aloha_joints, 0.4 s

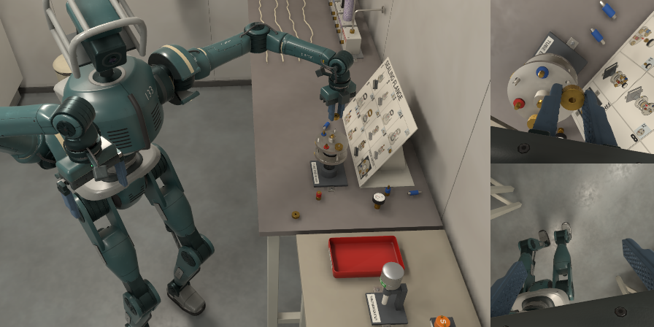R joints -16 140 42 90 -42 102 -148, 388 -278 543, 0 0 -100, 0 -100 0, 110. L joints 80 87 -81 77 -91 89 150, 382 607 227, 0 1 -100, 35 94 1, 24. Torso joints 431. Base. Camera 1142 -597 1337, -51 51 -69, 73 69 -3
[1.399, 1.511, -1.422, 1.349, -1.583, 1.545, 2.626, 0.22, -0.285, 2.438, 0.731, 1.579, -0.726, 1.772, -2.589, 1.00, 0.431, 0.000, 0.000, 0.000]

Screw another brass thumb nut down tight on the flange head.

[1.393, 1.484, -1.421, 1.339, -1.584, 1.536, 2.697, 0.01, -0.285, 2.437, 0.730, 1.579, -0.726, 1.771, -2.590, 1.00, 0.431, 0.000, 0.000, 0.000]
